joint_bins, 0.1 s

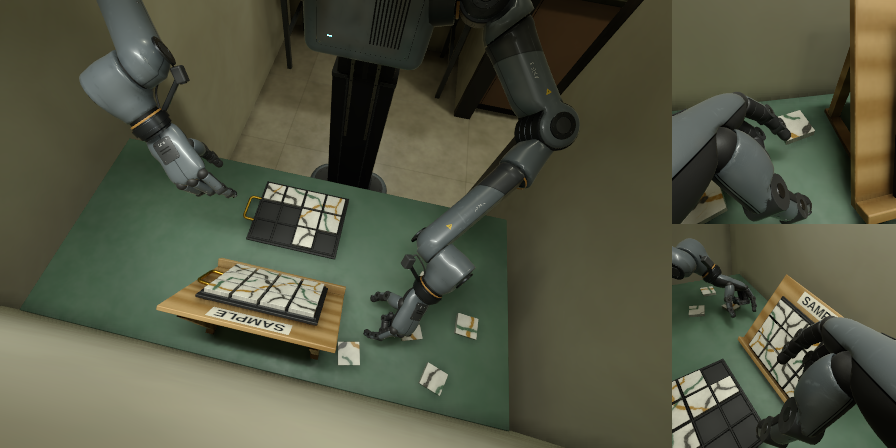R joints 57 95 -59 122 119 -44 5, 502 -207 279, -27 32 -91, 83 56 -4, 42, tips 17 6 124, 27 86 125, 6 44 75, -13 40 66. L joints 37 53 -60 86 59 -25 62, 653 168 60, -2 -60 -80, -99 -9 9, 42, tips 17 -6 123, 27 -86 125, 6 -44 75, -13 -40 67. Torso joints 774. Base. Camera 797 70 825, -42 -5 -91, -23 97 5

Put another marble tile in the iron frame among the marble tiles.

128 128 128 129 128 128 129 112 128 128 128 128 128 128 128 128 128 128 128 128 132 114 131 109 116 125 137 113 128 128 128 128 128 128 128 128 128 128 128 128 128 128 128 128
